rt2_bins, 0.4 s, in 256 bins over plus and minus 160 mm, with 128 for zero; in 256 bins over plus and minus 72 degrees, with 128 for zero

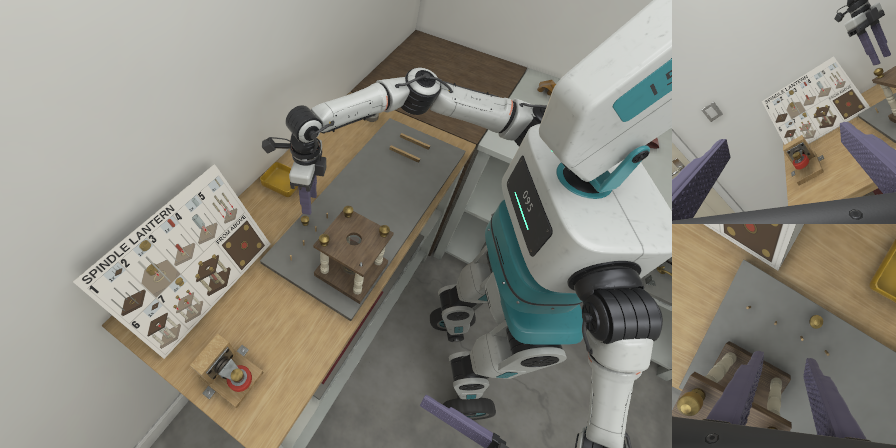R 612 -142 208, 0 1 -100, -20 -98 -1, 48. L 418 418 315, 83 -55 -7, -53 -75 -40, 128. Base. Camera 553 500 1012, -1 -58 -82, -100 0 2

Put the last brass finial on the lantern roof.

0 141 92 66 128 128 149 160 128 128 128 128 128 128 0 128 128 128
